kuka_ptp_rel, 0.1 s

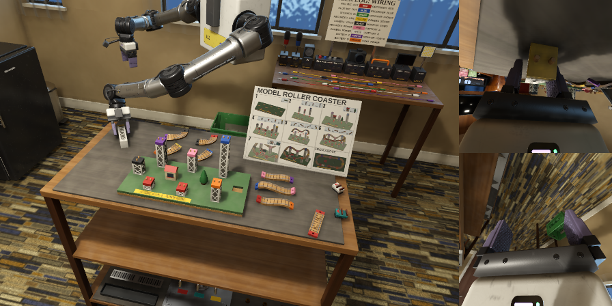R joints 35 66 -39 127 73 -100 50, 385 -340 207, 0 0 -100, 0 -100 0, 94. L joints 64 -5 -97 51 49 -98 -40, 567 15 36, 13 57 -81, -97 23 0, 44. Torso joints 421. Base. Camera 858 1213 782, -48 -65 -58, -83 56 6

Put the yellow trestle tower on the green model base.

L: PTP_REL {A1 -0.07, A2 -0.08, A3 -0.02, A4 -0.17, A5 -0.04, A6 0.10, A7 -0.03}
L: GRIP(38.0)
